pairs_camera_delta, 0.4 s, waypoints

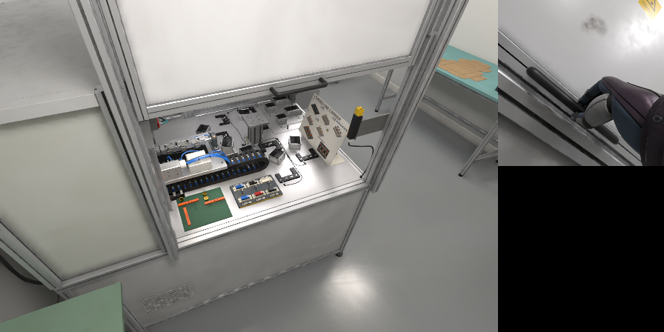R -85 -576 2375, 31 93 -18, 21 -25 -94, 4, tips 13 28 104, 16 45 104, 4 46 105, -11 49 102, -23 48 92. Base. Camera 1252, 0 -72 -69

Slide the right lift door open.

position x=-2 y=-76 z=-68 rotation rx=-0.5 ry=+0.5 rz=-0.4 grip=-4 thumb thumb_x=+3 thumb_y=+28 thumb_z=-13 index index_x=+1 index_y=-10 index_z=-4 middle middle_x=-1 middle_y=-3 middle_z=-2 ring ring_x=+0 ring_y=-2 ring_z=-1 little little_x=+1 little_y=-1 little_z=+0 | base forward=+0 left=+0 turn_left=+0.0
